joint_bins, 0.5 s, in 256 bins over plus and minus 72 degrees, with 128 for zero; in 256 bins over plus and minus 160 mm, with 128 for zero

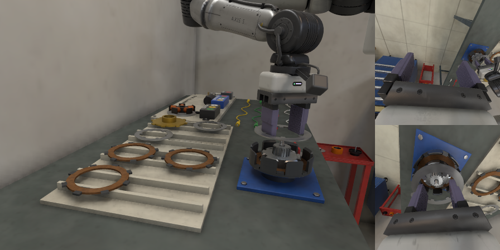R joints 55 83 -79 134 71 -76 22, 319 -372 110, 0 0 -100, 51 -86 0, 49. L joints 98 10 -82 98 99 -98 89, 447 -50 342, 0 0 -100, 0 -100 0, 94. Torso joints 308. Base. Camera 851 -408 249, -92 -27 -27, -29 96 2

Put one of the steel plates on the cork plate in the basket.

128 127 128 128 128 128 128 147 128 128 128 128 128 128 128 255 128 128 128 128
